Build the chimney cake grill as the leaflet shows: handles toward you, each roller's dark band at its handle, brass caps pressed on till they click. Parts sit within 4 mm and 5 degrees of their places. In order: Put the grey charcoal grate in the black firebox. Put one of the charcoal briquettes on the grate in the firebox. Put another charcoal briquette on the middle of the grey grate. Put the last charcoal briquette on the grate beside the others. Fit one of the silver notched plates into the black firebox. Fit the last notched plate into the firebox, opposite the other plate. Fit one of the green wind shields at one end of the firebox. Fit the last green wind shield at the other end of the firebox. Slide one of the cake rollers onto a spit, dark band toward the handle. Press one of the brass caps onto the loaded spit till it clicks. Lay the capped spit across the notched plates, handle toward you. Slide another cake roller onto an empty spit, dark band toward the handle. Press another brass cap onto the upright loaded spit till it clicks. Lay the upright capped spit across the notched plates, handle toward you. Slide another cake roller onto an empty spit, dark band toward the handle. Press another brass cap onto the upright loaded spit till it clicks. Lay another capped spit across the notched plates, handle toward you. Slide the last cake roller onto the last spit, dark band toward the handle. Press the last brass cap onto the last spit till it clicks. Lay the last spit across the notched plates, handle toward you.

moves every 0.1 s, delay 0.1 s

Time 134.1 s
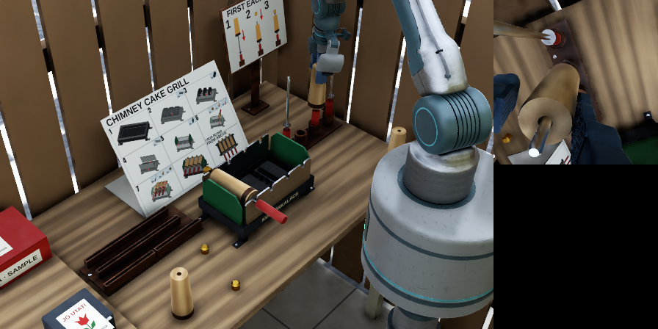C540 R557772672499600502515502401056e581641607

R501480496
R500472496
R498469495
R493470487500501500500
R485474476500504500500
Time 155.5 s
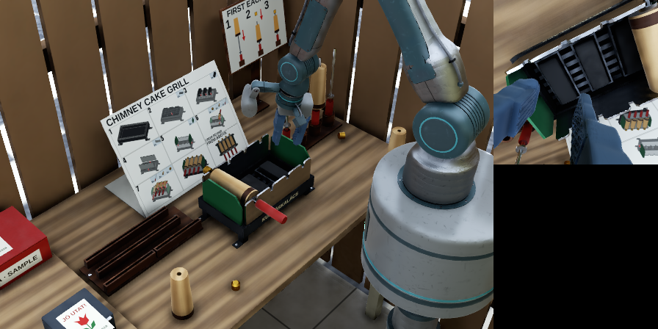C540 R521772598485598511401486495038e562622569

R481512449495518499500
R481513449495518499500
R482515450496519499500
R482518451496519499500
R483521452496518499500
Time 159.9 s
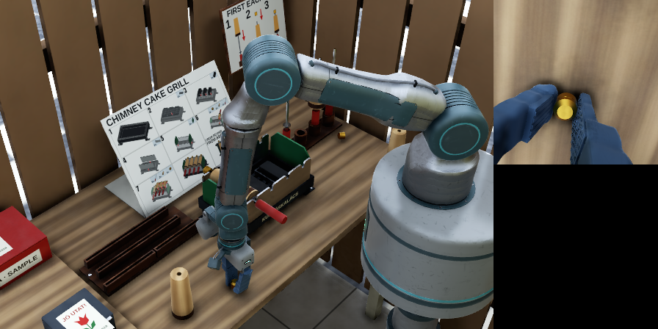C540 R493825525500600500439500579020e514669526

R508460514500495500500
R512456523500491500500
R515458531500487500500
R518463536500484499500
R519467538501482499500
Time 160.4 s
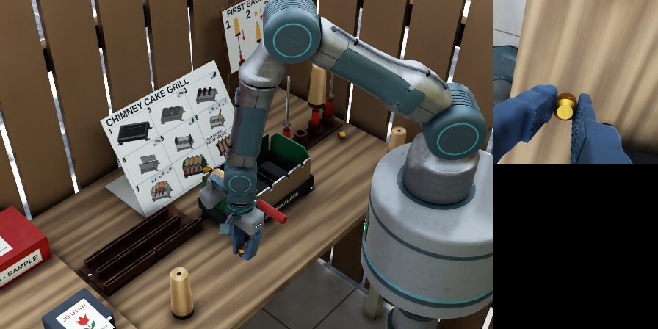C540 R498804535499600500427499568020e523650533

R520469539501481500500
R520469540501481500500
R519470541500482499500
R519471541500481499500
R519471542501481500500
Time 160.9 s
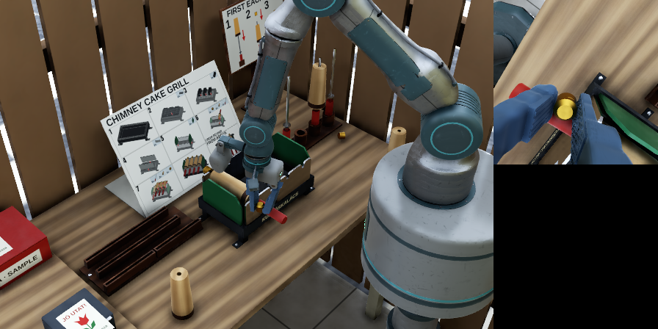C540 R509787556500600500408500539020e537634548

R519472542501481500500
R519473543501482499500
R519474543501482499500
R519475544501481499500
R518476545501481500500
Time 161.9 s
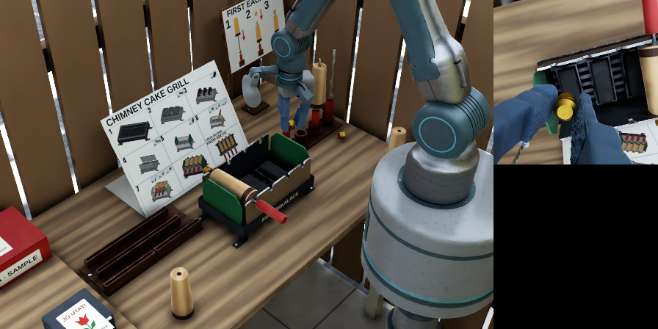C540 R530759606500600500405499467020e570618568

R518485549501481500500
R518486549501481499500
R517487550501481499500
R517489550501481500500
R518490550501481500500
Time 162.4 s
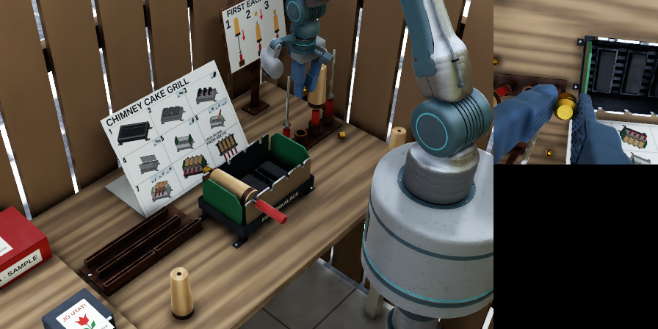C540 R539752630499600500420499439020e576618576

R518490550501482499500
R517491549501482499500
R517492549501482500500
R518492550501483500500
R518493549501487500500
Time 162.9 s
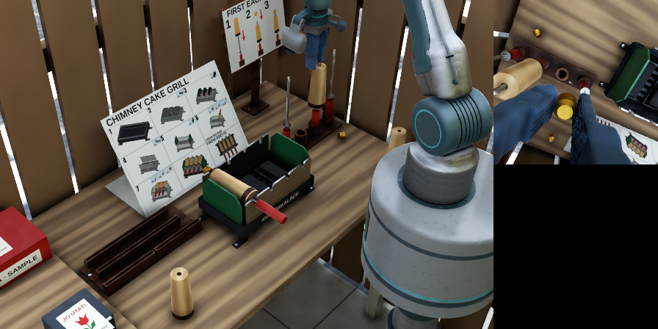C540 R549747659499600500448499415020e582625590

R516494546501491500500
R512497536501495499500
R508502521
R504504508501500500500
R501502502
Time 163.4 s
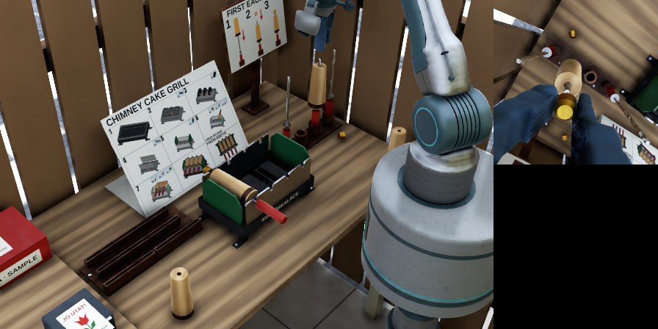C540 R555746675500600500455500410020e583632599

hold
hold
R501500498
R501500498
hold
R500500497
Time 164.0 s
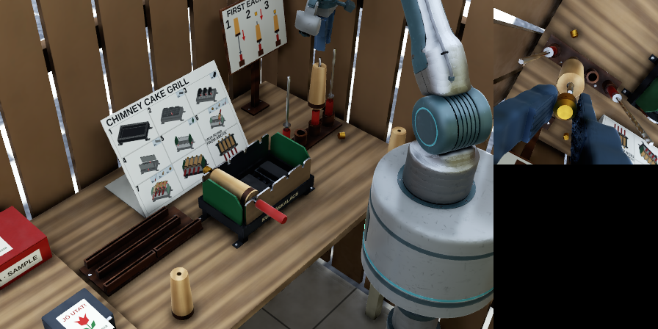C540 R555746676500600500455500411020e584632599

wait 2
R501500498
hold
R501501498
R501507498
R500514498499500500500
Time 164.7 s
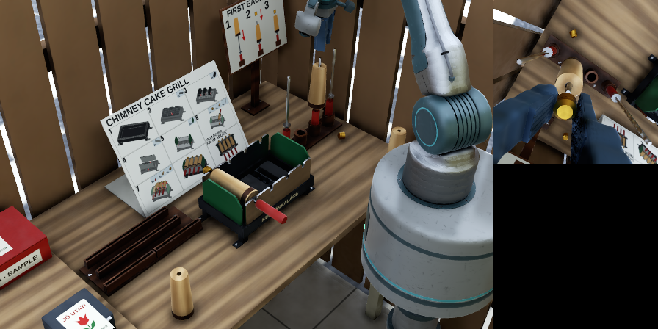C540 R555746675500600500455500411020e584632599

R500518499
R500517499499500499500
R501514498
R501511499
R501506499
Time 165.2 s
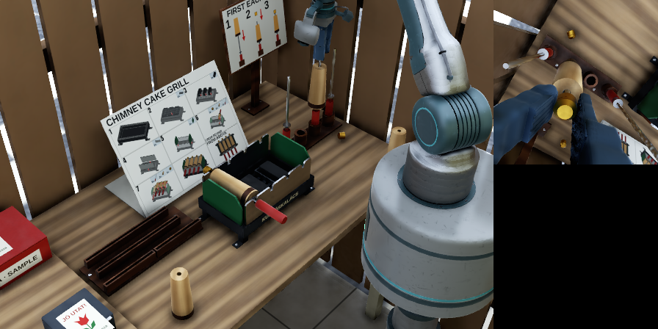C540 R555754675501600498455499411020e582636603

hold
hold
R500503498
R500506498
R501509499
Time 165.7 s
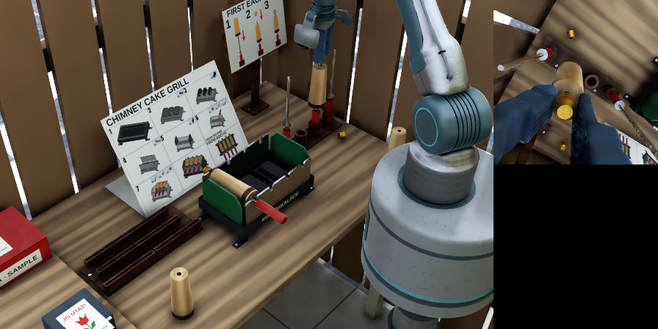C540 R555757675501600499455499411020e582637604

R501508499
R501511498500500501500
R501513498
hold
hold
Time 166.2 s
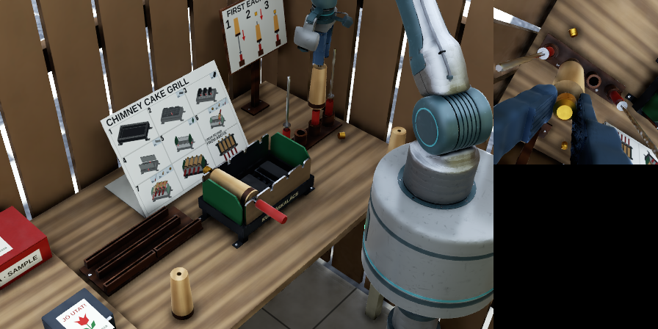C540 R555758676500600500456500410021e582637604

R501508497
R501503497
R501499498
R501495498
R501491498
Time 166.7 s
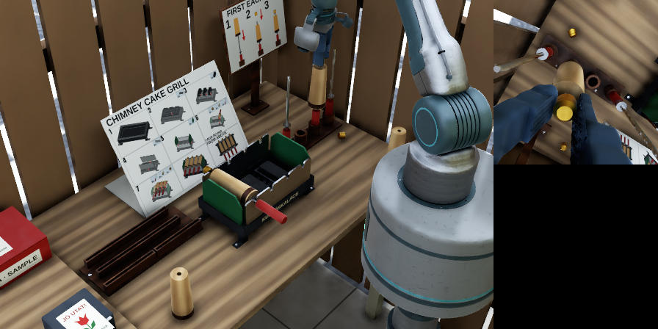C540 R555758675500600499455499411020e582637604

R501489498
hold
R500497499
hold
hold
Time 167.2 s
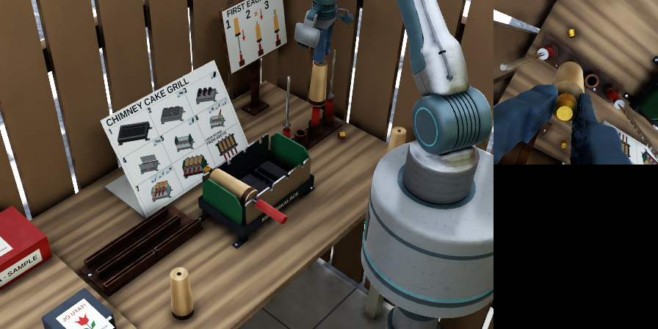C540 R555755675500600499455499411020e582636603

R501498498
R501499498
R501502498
R500506499
R500507499
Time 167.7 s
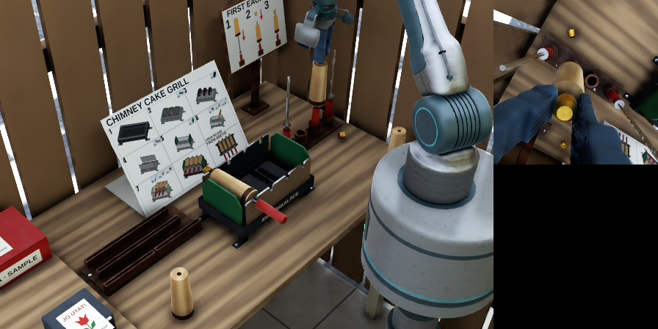C540 R555756675500600499455499411020e582637603

R500506499
R501503498
hold
hold
hold
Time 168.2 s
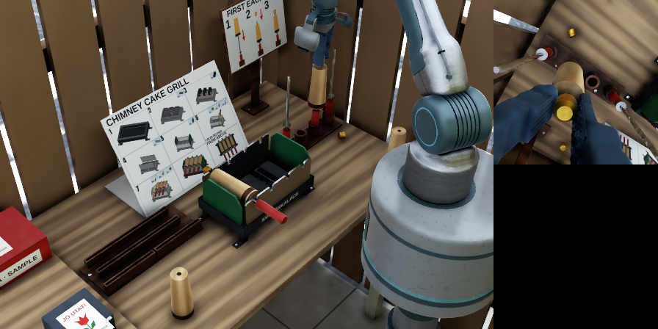C540 R555758675500600499455499411020e582637604

R500500499500500500515
hold
hold
hold
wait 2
R501498498
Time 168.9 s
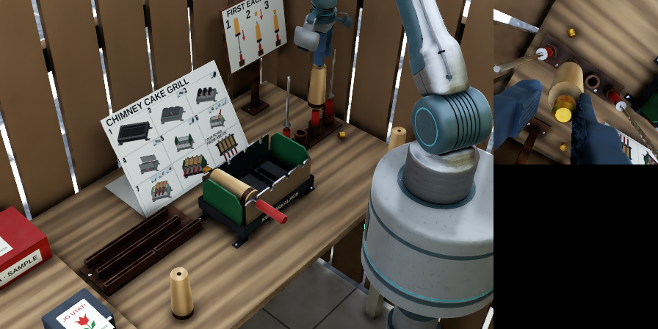C540 R555758675500600499455499411035e582637604

R500488496
R500477495501500500500
R502470494506500501500
R506472493511501503500
R511487488514502503500
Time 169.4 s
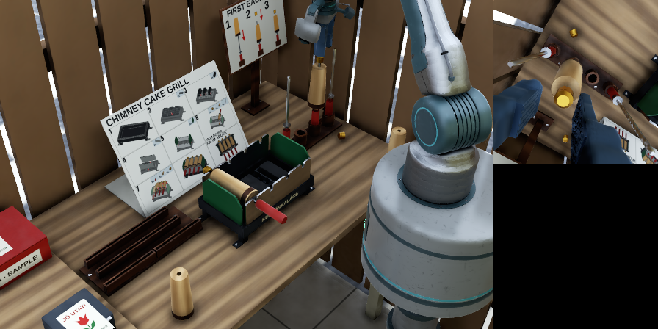C540 R555748674499600505455504411035e583632599

R515506485515503504500
R516522484516502505500
R515529487516502506500
R509530491514502508500
R506528497512502508500
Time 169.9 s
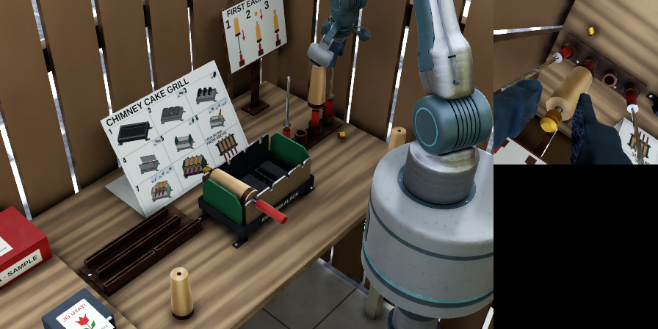C540 R562755667491594532450524417035e588622588

R505528499511502508500
R502532498512501511500
R500535496512501514500
R501536494510502516500
R503534493509503517500
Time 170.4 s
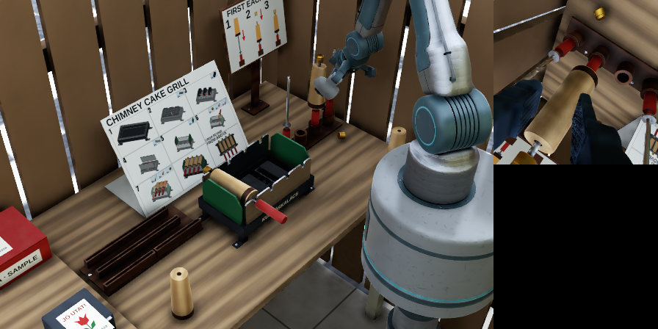C540 R563774666473580553441530425035e589633602

R503532492508504518500
R502530492507504518500
R502528493507504518500
R502527494507504518500
R501525495506504518500
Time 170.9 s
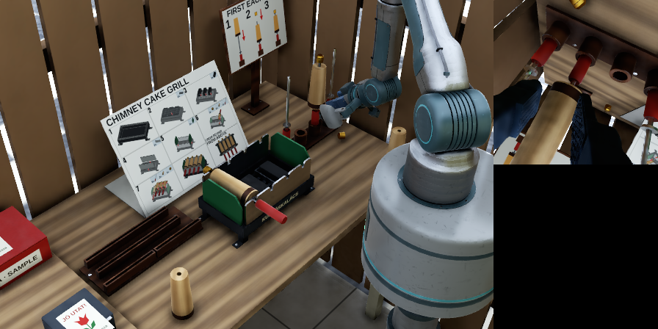C540 R564788662456563564429519433035e592651617

R499524496506504519500
R498522498507504518500
R496522500508503517500
R493521505510502517500
R490520509510501515500
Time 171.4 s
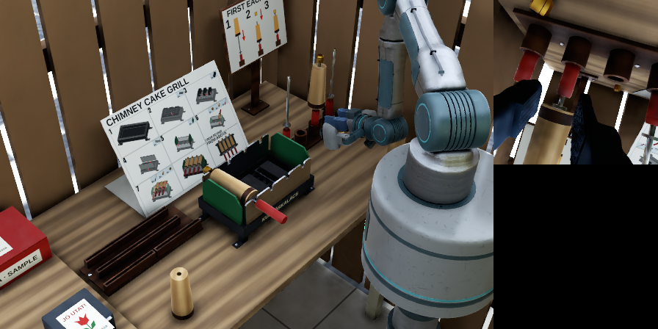C540 R562802662443534575420501439035e597687633

R487514513509499510500
R487508514506499505500
R493503508
R498501502
hold
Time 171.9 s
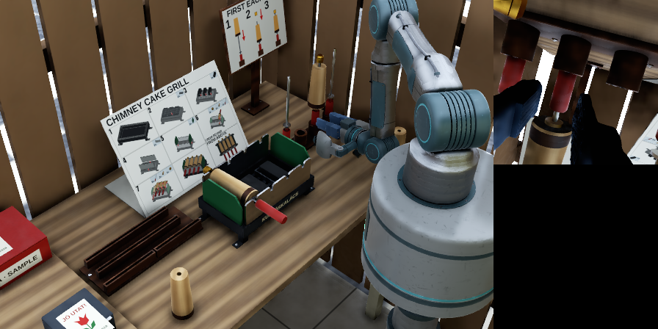C540 R558806668440522577421499439035e594699634

hold
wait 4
R496502505
R491504511
R486505516
R485506517
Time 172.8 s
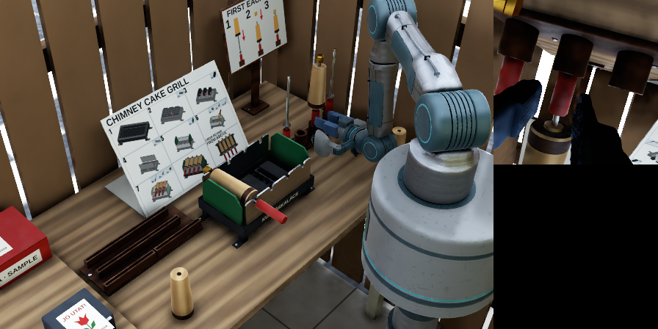C540 R555807671440522577421499439035e591700633

R487505515500500499500
R491504511
R496502508
R500502506
hold
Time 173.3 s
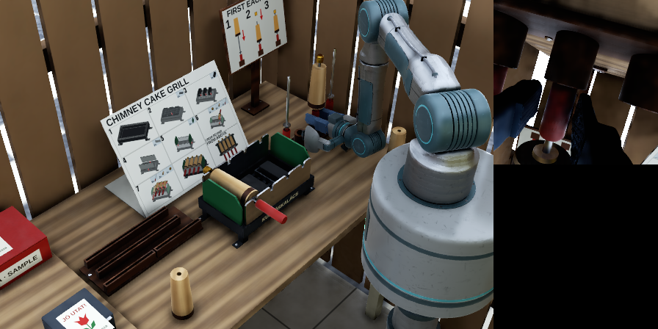C540 R550809679440523577421500439035e588700633

R501501500
hold
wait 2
R500500499500500500464
hold
hold
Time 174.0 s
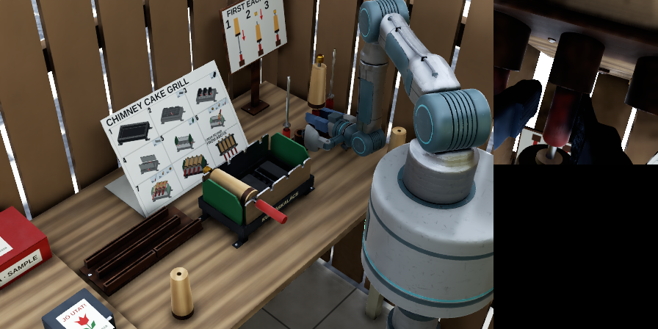C540 R550809679440523577421500439035e588700633

hold
hold
hold
hold
R501493498
R501484498
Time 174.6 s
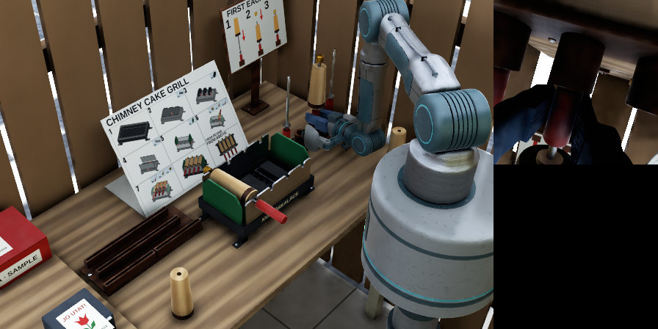C540 R550809679440523577421500439021e588700633

R500472498
R500463498
R500458492499498502500
R499457483496496504500
R498461476493492505500
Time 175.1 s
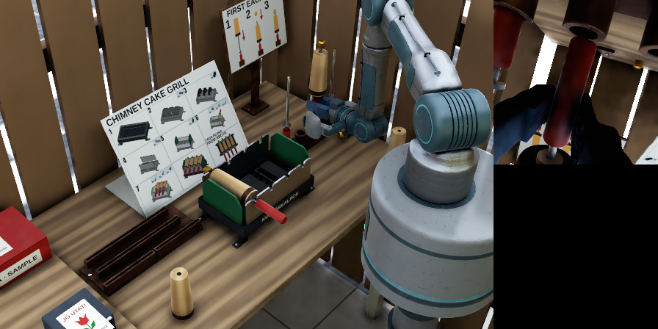C540 R550795678439523576422498438021e589686631

R496469470490489507500
R497477467488488508500
R496481466487488507500
R496483465487487506500
R495484464486487506500
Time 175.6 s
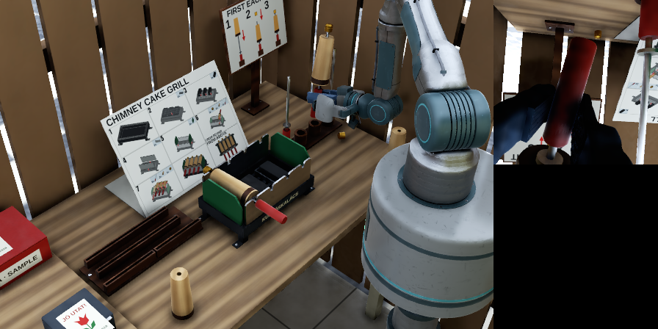C540 R548779663425528559435477428021e596667627

R496485463486487505500
R495485463486487505500
R495485463486487504500
R494485463487487503500
R493485463487486502500
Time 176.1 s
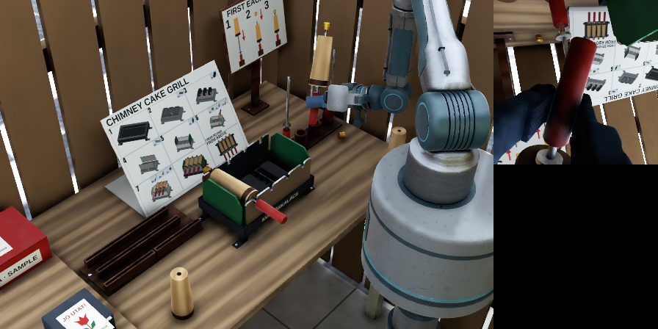C540 R545771644411533532455451425021e602656622

R492487463486486502500
R490489463486487501500
R489492462487487500500
R488496461487486499500
R489500461487486499500
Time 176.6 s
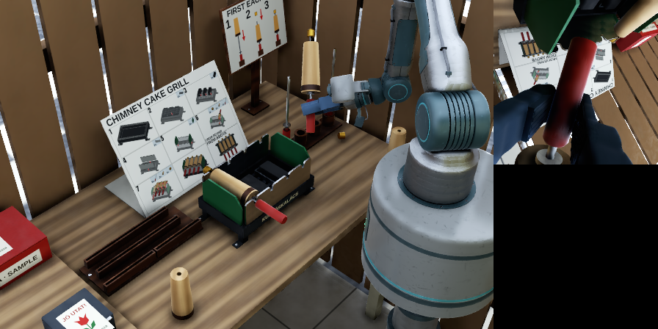C540 R539765624406535501473431433021e601648617

R489503461488486498500
R489506462488487497500
R488508463488487497500
R489510463488486496500
R490511462489486495500
